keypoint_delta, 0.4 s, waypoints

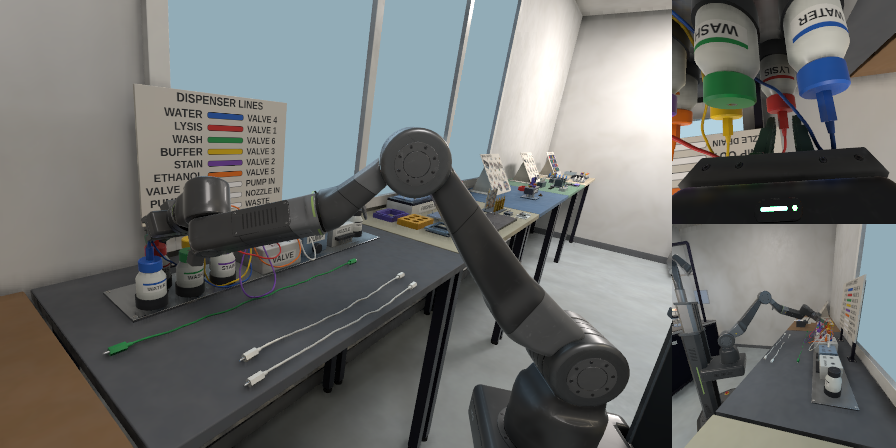R -362 283 746, -66 54 52, -64 -4 -77, 23. Base. Camera 410, 3 28 96, 100 -9 0

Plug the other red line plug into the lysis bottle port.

R526476480502500504497500497 B500500500
